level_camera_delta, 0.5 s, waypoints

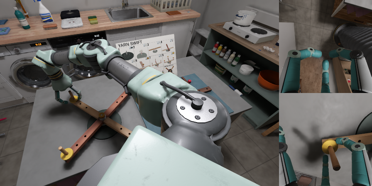R -369 557 487, 10 99 2, 36 -1 -93, 110, tips 0 -110 130, 34 20 147, -34 20 146. L -465 339 -183, 0 100 0, 47 0 88, 22, tips 0 19 133, 17 -10 133, -16 -9 133. Base. Head -61 47. Camera 634, 0 73 68, 100 0 0

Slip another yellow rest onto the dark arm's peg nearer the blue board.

R478420494498500510499t500500500i500501500m500500500 L500500500500500500501t500501500i500500500m500499500 B500500500
